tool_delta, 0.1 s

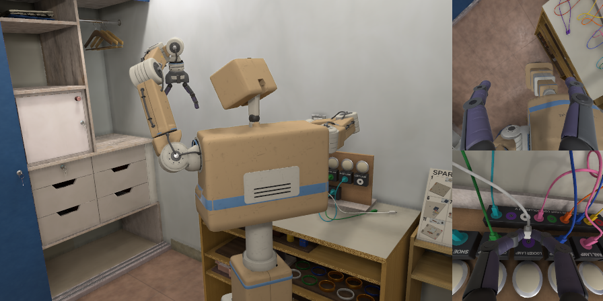R 432 576 1767, 26 86 44, -83 -3 56, 7, tips 0 -12 145, 0 11 146. L -199 153 1431, -4 99 15, 95 -1 30, 126, tips 0 75 146, 0 -74 147. Base. Camera 741, -1 23 97, 100 5 0

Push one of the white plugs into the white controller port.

R524501549505496504493t500524486i500465477 L500500500500500500500 B500500500
